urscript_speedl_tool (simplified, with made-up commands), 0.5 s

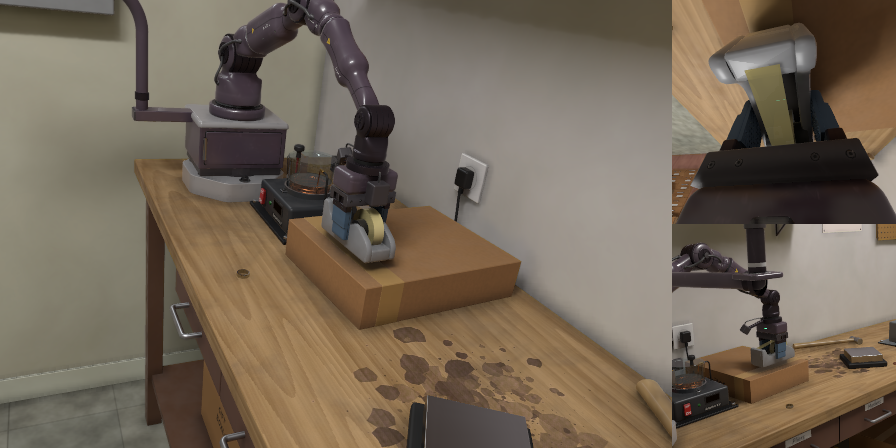R 87 377 892, 0 100 -1, 86 0 50, 58. Camera 497, 5 39 92, 99 -13 0

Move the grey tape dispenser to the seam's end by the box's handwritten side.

speedl(in_tool([0.144, 0.001, 0.017, 0.00, 0.00, 0.00]), a=5)
rq_move(125)
